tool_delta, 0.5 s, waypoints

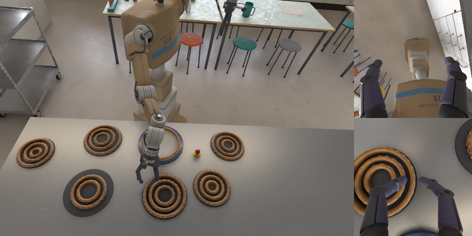R -72 934 380, -15 82 -55, -94 6 35, 25, tips 0 -21 146, 0 20 146. L 322 581 1167, 1 100 -1, -43 0 -90, 126, tips 0 75 146, 0 -74 147. Base. Camera 994, 6 77 63, 100 -8 0

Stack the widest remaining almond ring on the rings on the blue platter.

R475503537501500501501t500500500i500501500 L500500500
